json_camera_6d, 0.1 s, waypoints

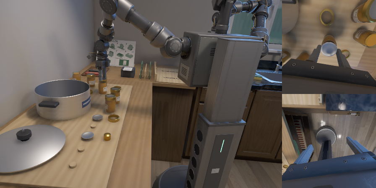R 517 -323 1351, -7 92 37, 98 -1 20, 110. L -256 -111 1248, -6 93 37, 22 -35 91, 51. Base. Camera 508, 7 -93 -37
{"right": {"position": [0.517, -0.323, 1.351], "rotation": [-0.188, -0.381, 0.906, 0.980, -0.009, 0.199], "gripper": 0.110}, "left": {"position": [-0.256, -0.111, 1.248], "rotation": [-0.973, -0.141, 0.183, 0.222, -0.352, 0.909], "gripper": 0.051}, "base": [0.000, 0.000, 0.000]}

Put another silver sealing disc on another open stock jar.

{"right": {"position": [0.518, -0.323, 1.350], "rotation": [-0.188, -0.381, 0.905, 0.980, -0.009, 0.199], "gripper": 0.110}, "left": {"position": [-0.257, -0.102, 1.252], "rotation": [-0.972, -0.145, 0.182, 0.223, -0.355, 0.908], "gripper": 0.061}, "base": [0.001, 0.000, 0.000]}
